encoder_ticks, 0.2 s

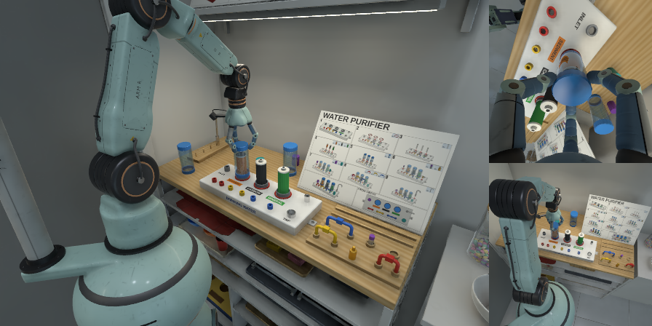R joints 45 14 113 6 48 -3, 300 -304 171, 0 -1 -100, 70 -72 1, 51, tips 0 -31 146, 30 17 146, -29 18 146. Torso joints 292. Base. Camera -599 -226 591, 87 -9 -48, -13 -99 -5
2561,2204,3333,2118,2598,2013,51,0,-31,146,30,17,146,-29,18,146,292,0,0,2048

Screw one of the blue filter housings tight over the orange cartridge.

2560,2203,3336,2120,2592,2337,36,0,-11,138,4,2,134,-3,5,134,292,0,0,2048
